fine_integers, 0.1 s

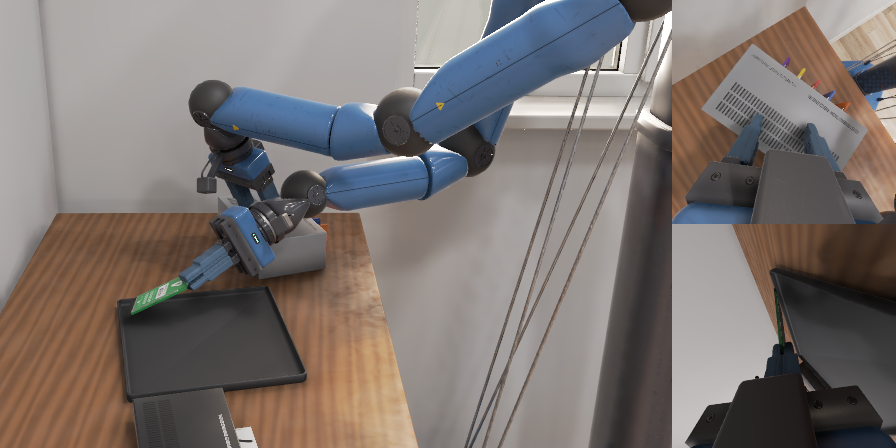R 635 106 71, 75 53 -39, -47 1 -88, 4. L 537 -142 87, -32 -33 -89, -72 69 0, 60. Camera 525 1318 660, -7 -92 -38, -100 7 3
63483,10582,7056,-16247,11622,-4415,364,53682,-14231,8699,10540,-24742,2584,5991

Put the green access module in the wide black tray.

63582,10064,5541,-16270,11750,-4444,4364,53633,-14156,6683,10583,-24772,2522,6000
